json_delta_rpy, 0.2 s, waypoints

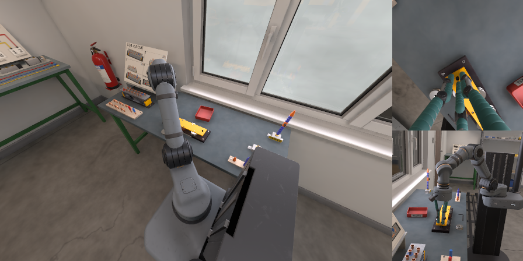R 479 -378 55, 1 -1 -100, 21 -98 1, 18. Base. Head -59 49. Camera -20 102 670, 34 -56 -75, -86 -51 0

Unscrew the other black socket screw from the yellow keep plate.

{"arm": {"position": {"x": -0.5, "y": -0.4, "z": -0.2}, "rotation": {"roll": 0.0, "pitch": 0.0, "yaw": -22.1}, "grip": 0.00}}
